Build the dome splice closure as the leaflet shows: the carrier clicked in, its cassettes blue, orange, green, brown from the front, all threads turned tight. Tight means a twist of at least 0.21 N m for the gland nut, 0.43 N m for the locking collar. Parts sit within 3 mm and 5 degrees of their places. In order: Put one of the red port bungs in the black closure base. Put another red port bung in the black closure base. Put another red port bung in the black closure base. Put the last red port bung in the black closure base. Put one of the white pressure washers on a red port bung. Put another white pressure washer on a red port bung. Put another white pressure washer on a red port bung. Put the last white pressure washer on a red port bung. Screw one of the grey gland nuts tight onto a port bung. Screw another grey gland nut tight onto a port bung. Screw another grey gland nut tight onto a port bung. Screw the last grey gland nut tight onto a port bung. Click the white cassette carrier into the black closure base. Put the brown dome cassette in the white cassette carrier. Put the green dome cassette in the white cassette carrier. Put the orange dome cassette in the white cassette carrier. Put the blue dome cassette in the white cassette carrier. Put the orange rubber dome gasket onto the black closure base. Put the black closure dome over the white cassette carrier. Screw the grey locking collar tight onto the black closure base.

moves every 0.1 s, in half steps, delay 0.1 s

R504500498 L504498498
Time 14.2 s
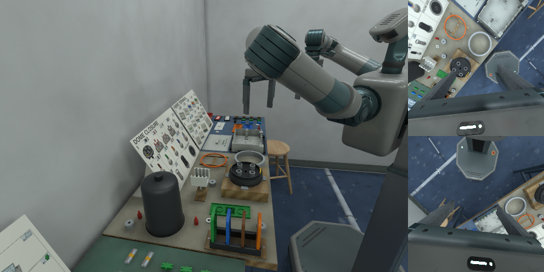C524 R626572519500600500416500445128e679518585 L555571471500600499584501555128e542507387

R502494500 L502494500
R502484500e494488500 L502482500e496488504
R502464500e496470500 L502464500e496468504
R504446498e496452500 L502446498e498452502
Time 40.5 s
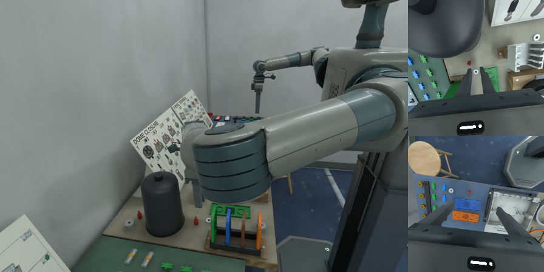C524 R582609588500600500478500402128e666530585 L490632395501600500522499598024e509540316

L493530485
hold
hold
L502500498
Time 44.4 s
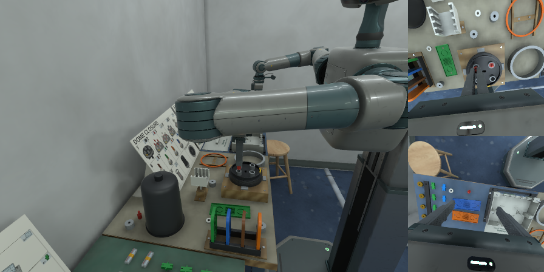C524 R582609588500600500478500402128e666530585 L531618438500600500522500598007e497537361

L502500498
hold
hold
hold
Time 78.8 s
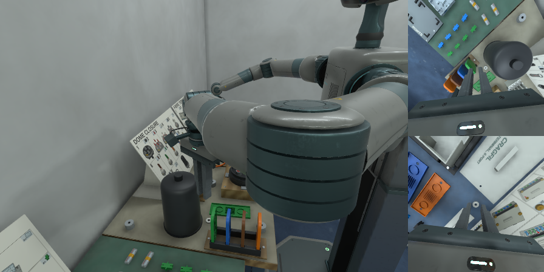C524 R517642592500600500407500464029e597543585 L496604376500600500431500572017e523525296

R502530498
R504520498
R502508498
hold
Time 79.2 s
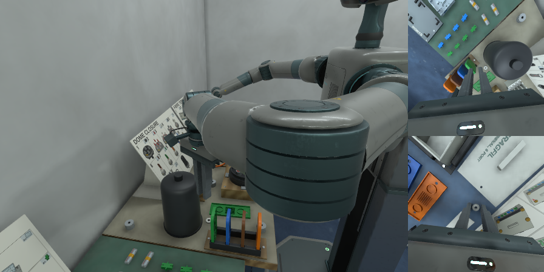C524 R517648592500600500407500464029e595546584 L496604376500600500431500572017e523525296

R500500500
R500500500502500500480
hold
R502498498
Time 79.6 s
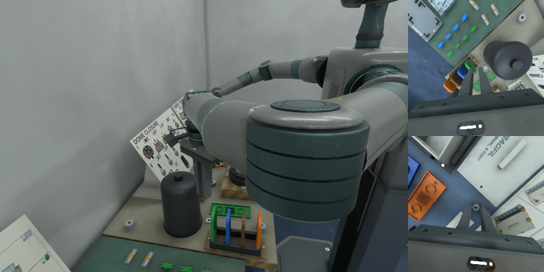C524 R517648592500600500407500464019e595547584 L496604376500600500431500572017e523525296

hold
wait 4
R504496500
hold
hold
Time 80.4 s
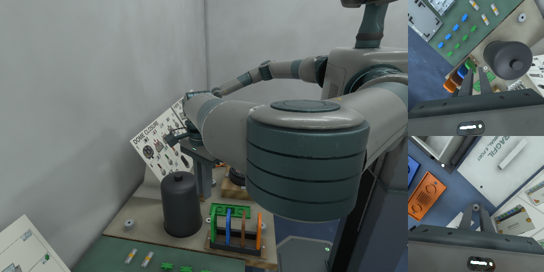C524 R517648592500600501407500464019e595547584 L496604376500600500431500572017e523525296

R502498498
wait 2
R502472498
R502444496
R504410480
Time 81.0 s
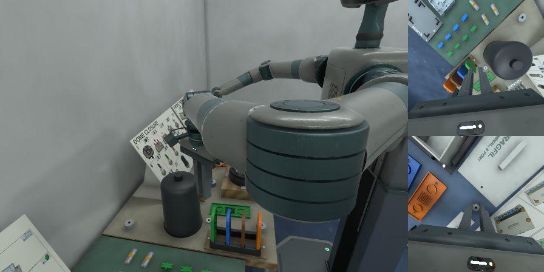C524 R517647592500600501407500464019e595546584 L496604376500600500431500572017e523525296

R507394458
R510396427
R514408401
R515426381
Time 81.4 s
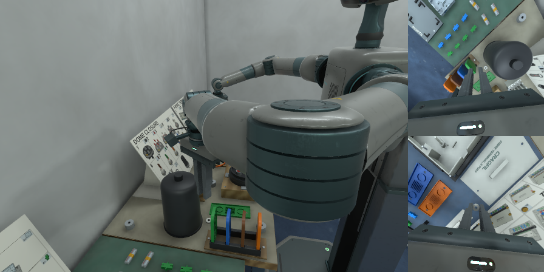C524 R518630585500600501407500464019e600540586 L496604376500600500431500572017e523525296

R518440371
R518452367
R519460363e476484494
R519466361e465486489
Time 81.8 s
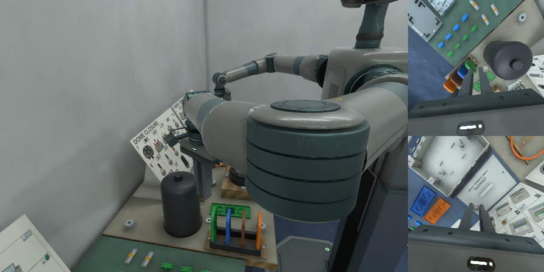C524 R521620561500600501407500464019e601536587 L496604376500600500431500572017e523525296

R519470359e457488487
R519476359e449492482
R519478359e440492477
R519480359e434492475
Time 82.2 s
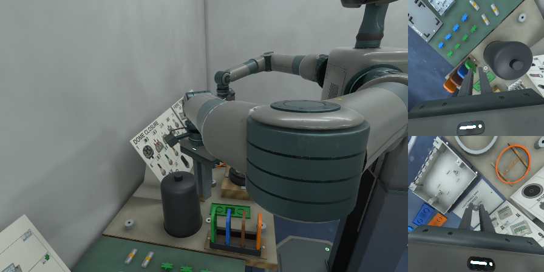C524 R523615538500600501407500464019e593534584 L496604376500600500431500572017e523525296

R521484359498500500500e426496468
R521486359e419496462
R519488359
R519488359
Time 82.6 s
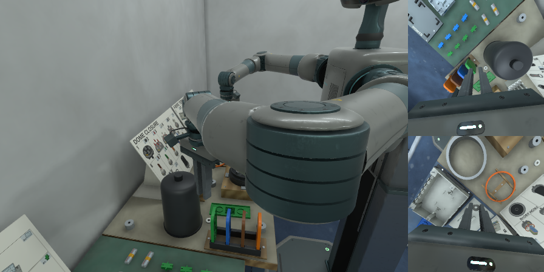C524 R526613517500600501407500464019e584533580 L496604376500600500431500572017e523526296

R519490359
R519494359
R521496359e394500418
R521500359e395502410
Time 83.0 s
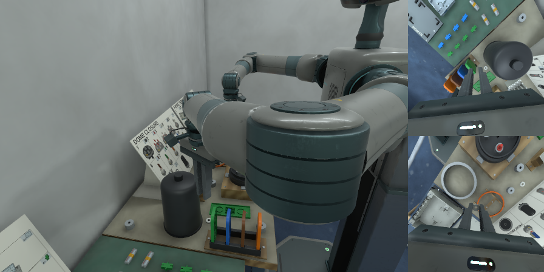C524 R528612494500600501407500464019e568533571 L496604376500600500431500572017e523526296

R521502359e397504402
R521506361e400514394
R519508363e408514391
R518512373e418516389
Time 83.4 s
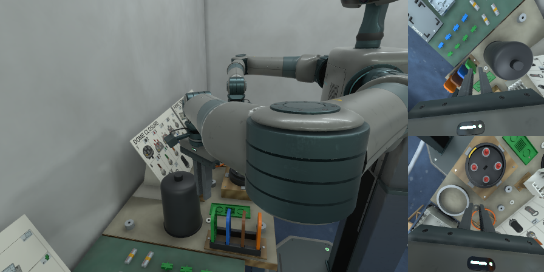C524 R531612470500600501407500464019e550534554 L496604376500600500431500572017e523526296

R514518391
R512528425
R509532457
R505526482
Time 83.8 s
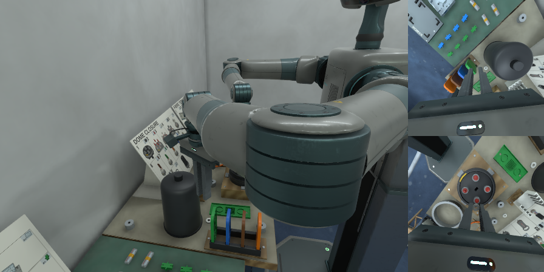C524 R533616453500600501407500464019e537536537 L496604375500600500431500572017e524526296

hold
hold
hold
hold
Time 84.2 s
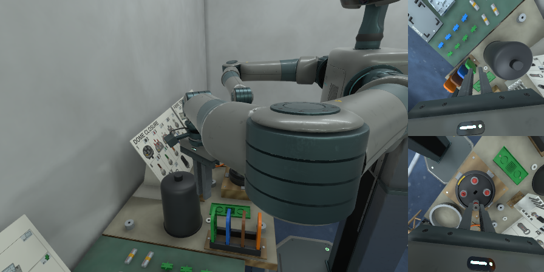C524 R534619451500600501407500464019e536539535 L496604376500600500431500573017e524526296

hold
hold
R504500504
hold
R504500504
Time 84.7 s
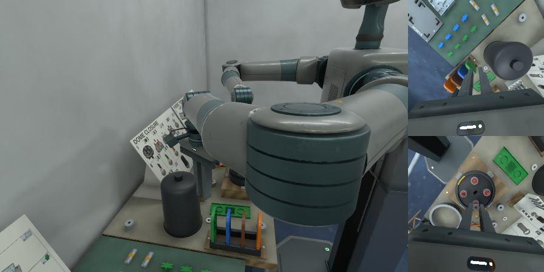C524 R534619451500600501407500464019e536539535 L496604376500600500431500572017e524526296

hold
R502498502
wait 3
R502502502
R502504502498500500500
R502508502
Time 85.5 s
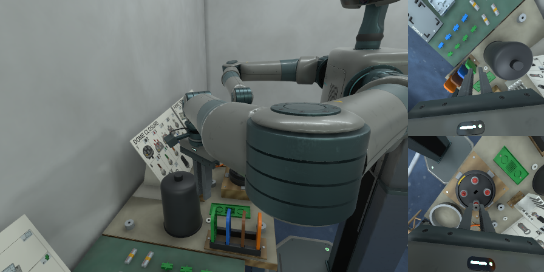C524 R534619452500600501407500464019e536539535 L496604376500600500431500572017e524526296

R502510500
R502510500
R502510500
R502510502
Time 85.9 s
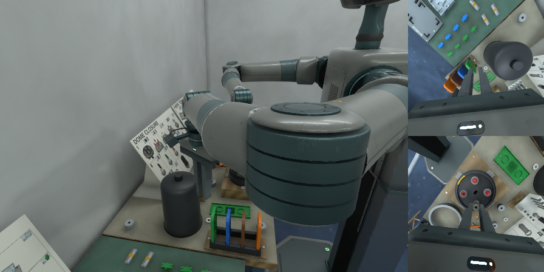C524 R534621452500600500407500464019e537541536 L496604376500600500431500572017e524526296

R502510502
R502510502
R502510502
R504510500
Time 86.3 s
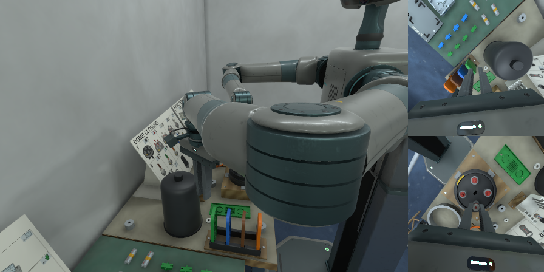C524 R533622452500600500407500464019e537542536 L496604376500600500431500572017e524526296

R504508500
hold
hold
hold
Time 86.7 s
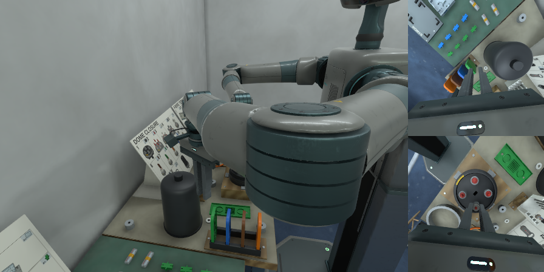C524 R534624452500600500407500464019e537544535 L496604376500600500431500572017e524526296

R502498502500500500511
hold
hold
hold
hold
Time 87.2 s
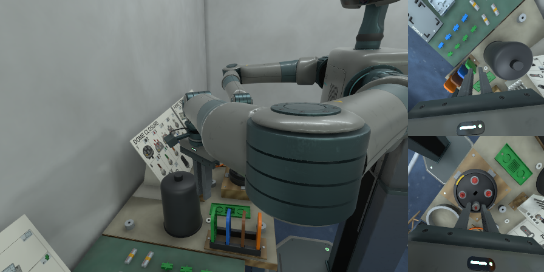C524 R533624452500600500407500464030e537544536 L496604376500600500431500572017e524526296

hold
R505476508500502500500
R508456521500504500500
R520444556500506500500
R533452591500510500500e556460587
R543466620500512500500
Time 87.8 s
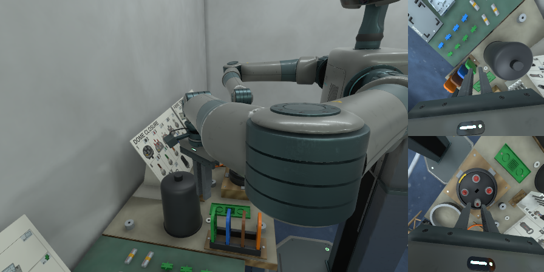C524 R534619455500600500406500466030e539540539 L496604376501600500431500572017e524526296

R550480632500512500500
R550490634500512500500
R550496634500512500500
R548500634502512500500e632496610
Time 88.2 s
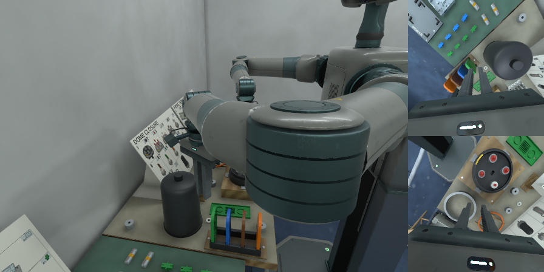C524 R543614478500600499404499473030e559536564 L496604376500600500431500573017e524525296

R550504634502512498500e641494601
R548506634502512498500e649492594
R550506634500514498500
R550508634500514500500
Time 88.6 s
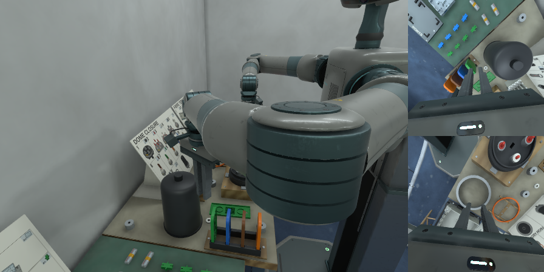C524 R549615498500600500402500479030e578535577 L496604376500600500431500572017e524525296

R548510634502514500500
R548512634502512500500
R548512634502512500500
R548512634502512500500
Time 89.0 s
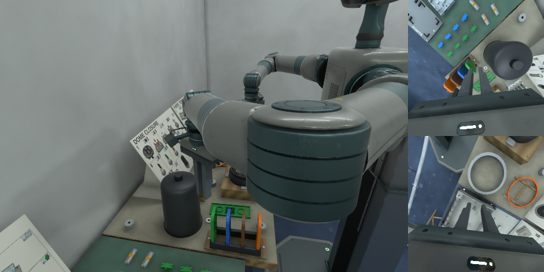C524 R558617523500600499401500487030e615536590 L496604376500600500431500572017e523526296

R548514632502512500500
R548514632502512500500
R548516632502514500500
R548516634502514500500
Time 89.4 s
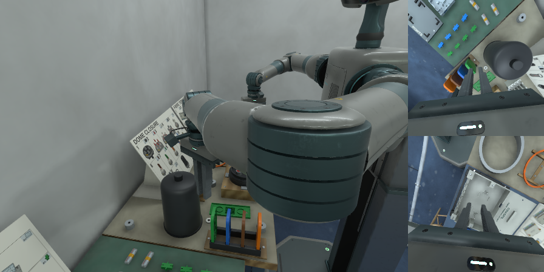C524 R565619543500600499400500493030e634537591 L496604376500600500431500572017e523526296

R548518632502514500500
R548518632502512500500
R548520632502512500500e573504484 Le498500500
R546520632502512500500
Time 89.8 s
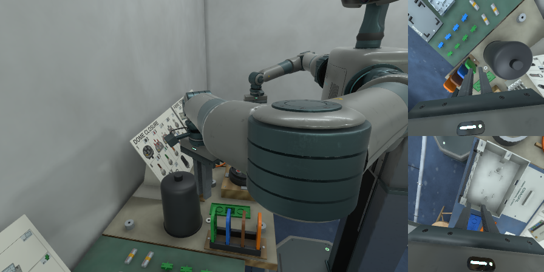C524 R573623565500600499400500501030e653536588 L496604376500600500431500572017e523526296

R546522632502512500500
R548524630502512500500
R548524630502514500500
R546526630502514500500
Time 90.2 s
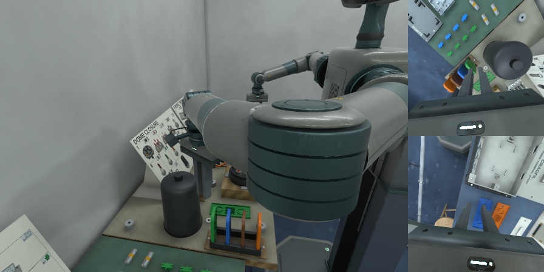C524 R582627590500600499400500509030e664536585 L496604376500600500431500572017e523526296

R546528628502514500500e504504496
R543530618502512500500e494508502
R536532601502510500500e490508503
R527534572
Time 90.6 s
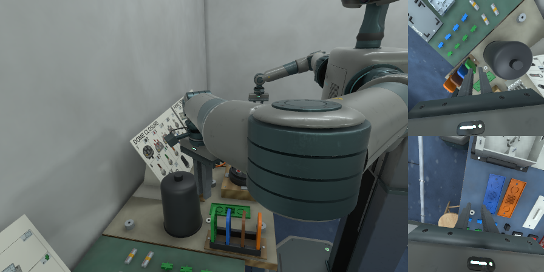C524 R588632609500600499401500516030e665537585 L496604376500600500431500572017e523526296

R515534541502504500500
R509524517
R504512504
hold
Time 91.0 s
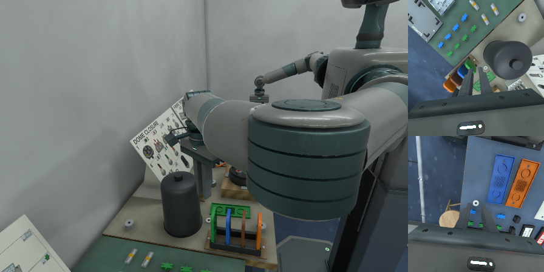C524 R591638619500600499402500519030e663537586 L496604376500600500431500572017e523526296

R500498498502500500500
hold
hold
hold
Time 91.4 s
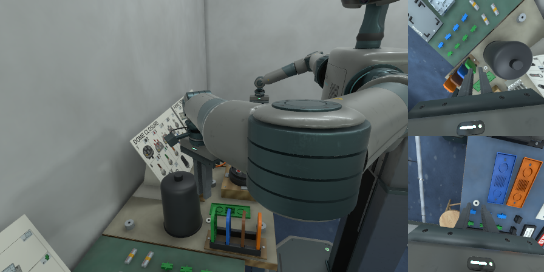C524 R592638619500600500402500519030e663537586 L496604376500600500431500572017e523526296

hold
hold
R500496494
hold
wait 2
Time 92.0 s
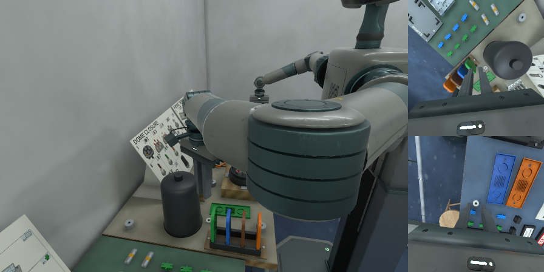C524 R591638619500600500402500519030e663537586 L496604376500600500431500572017e523526296

hold
R502518498
R502538498
R502550498
R500544498
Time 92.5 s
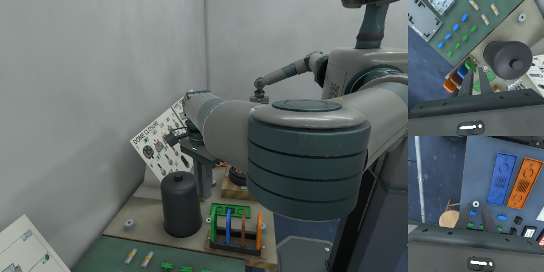C524 R591641618500600500402500519030e662537586 L496604376500600500431500572017e523526296

R500530498
R500518498
R502510496
hold
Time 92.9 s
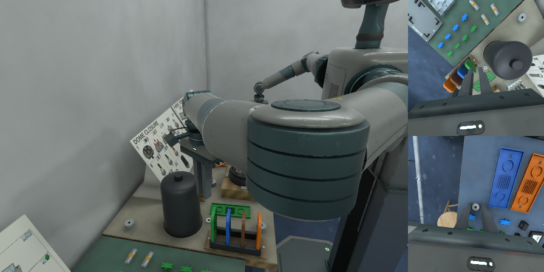C524 R591647619500600500402500519030e659538587 L496604376500600500431500572017e523526296

hold
hold
R502496498500500500479
hold
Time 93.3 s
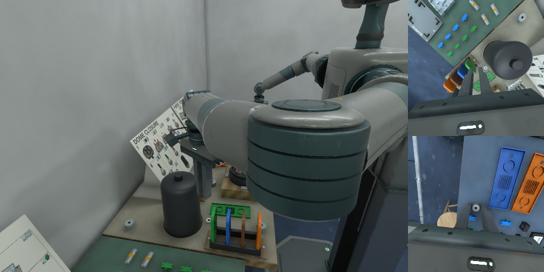C524 R591648618500600500402500519030e658538587 L496604376500600500431500572017e523526296

hold
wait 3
R500472498
R498446498
R487414493
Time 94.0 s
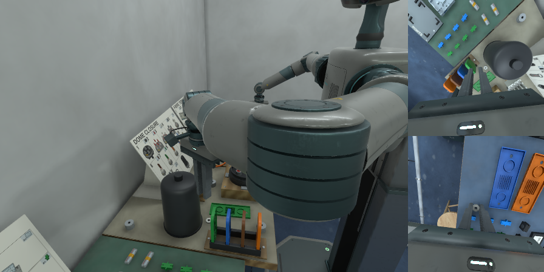C524 R591647618500600500402500519019e659538587 L496604376500600500431500572017e523526296

R471402482
R450414450
R436436419
R432458390
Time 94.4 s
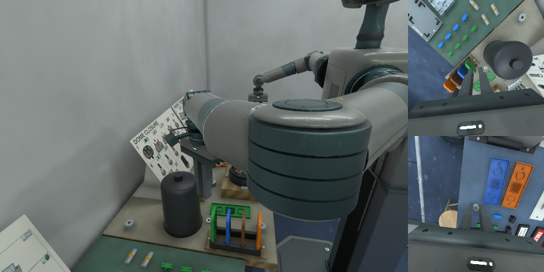C524 R587633616500600500402500519019e662536586 L496603376500600500431500572017e523526296

R435468377
R442472369
R446472367
R452476366
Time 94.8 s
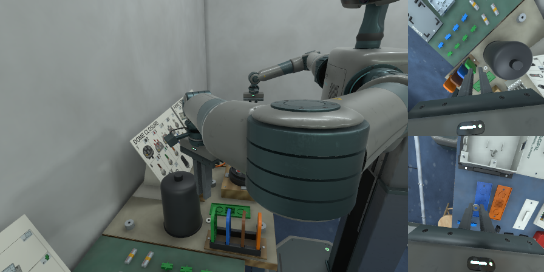C524 R576627597500600501402500519019e658536587 L496604376501600500431500572017e523526296

R454476364
R456480364
R456478362
R458480362e413498511 Le500500502
